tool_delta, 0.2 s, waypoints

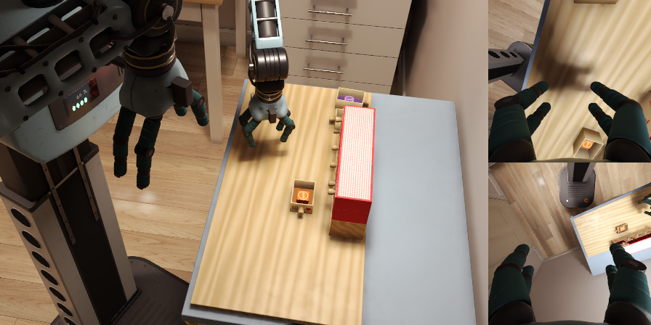R -111 561 542, 0 100 0, 53 0 85, 112, tips 19 -66 131, 19 66 131, -19 66 131, -19 -66 131. L 47 992 981, -2 100 6, 98 0 21, 59, tips 18 38 131, 19 -38 131, -19 -38 131, -19 38 131. Base. Camera 1873, 0 74 67, 100 1 0

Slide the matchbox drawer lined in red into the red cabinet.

R500500500500500500500 L551509506503497448501t500499500i500500500m500500500 B500500500
